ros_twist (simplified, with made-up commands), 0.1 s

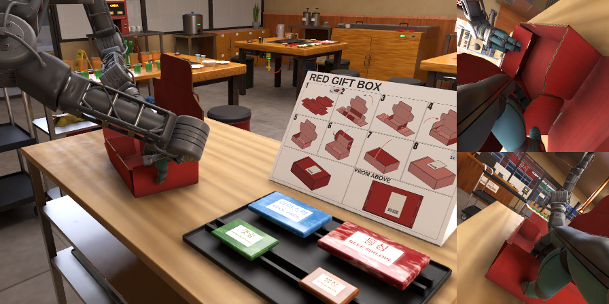R 202 -371 872, -9 39 -92, -24 88 40, 41, tips 15 25 124, 24 82 126, 6 81 125, -10 41 58. L 220 -125 865, 49 6 -87, -14 99 -1, 18, tips 16 -23 107, 17 -70 107, 6 -43 66, -10 -40 63. Base. Camera 156 -1242 1262, 23 90 -37, 97 -25 -1

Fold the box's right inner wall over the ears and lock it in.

right_twist: {linear: {x: 0.000, y: 0.000, z: 0.000}, angular: {x: 0.00, y: 0.00, z: 0.00}}
right_gripper: {position: 0.026}
right_thumb: {thumb_x: 0.000, thumb_y: 0.000, thumb_z: 0.000}
right_index: {index_x: 0.000, index_y: 0.000, index_z: 0.000}
right_middle: {middle_x: 0.000, middle_y: 0.000, middle_z: 0.000}
right_ring: {ring_x: 0.000, ring_y: 0.000, ring_z: 0.000}
left_twist: {linear: {x: -0.007, y: 0.001, z: 0.010}, angular: {x: 0.00, y: 0.00, z: 0.00}}
left_gripper: {position: 0.017}
left_thumb: {thumb_x: 0.000, thumb_y: 0.000, thumb_z: 0.000}
left_index: {index_x: 0.000, index_y: 0.000, index_z: 0.000}
left_middle: {middle_x: 0.000, middle_y: 0.005, middle_z: 0.031}
left_ring: {ring_x: 0.000, ring_y: 0.002, ring_z: 0.012}
cmd_vel: {linear: {x: 0.000, y: 0.000}, angular: {z: 0.00}}
